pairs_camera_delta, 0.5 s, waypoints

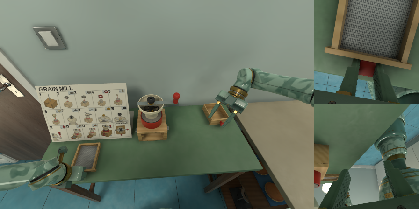R 262 69 554, -50 84 21, 67 53 -51, 55. L -341 313 562, -1 51 86, 100 -4 4, 23. Base. Camera 1440, 0 -68 -73

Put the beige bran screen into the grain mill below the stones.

R: position x=+0 y=+0 z=+0 | L: position x=+32 y=-37 z=-43 grip=-23 | base forward=+0 left=+0 turn_left=+0.0
